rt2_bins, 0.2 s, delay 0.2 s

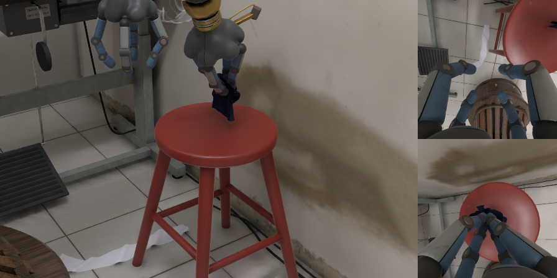R 744 28 556, 40 17 -90, -73 -54 -42, 7, tips 0 -12 182, 9 -1 183, -2 14 182, -11 3 183. L 599 212 583, 0 0 -100, 81 -58 0, 73, tips 0 46 179, 46 0 179, 0 -46 179, -46 0 179. Camera -5 -967 1078, 51 72 -47, 82 -57 1

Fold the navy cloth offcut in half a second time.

0 130 128 124 115 113 147 255 128 128 128 128 128 128 128 128 128 128 128 128 128 128 128 128 128 128 160 128 128 128 128 128 128 128 128 128 128 128 128
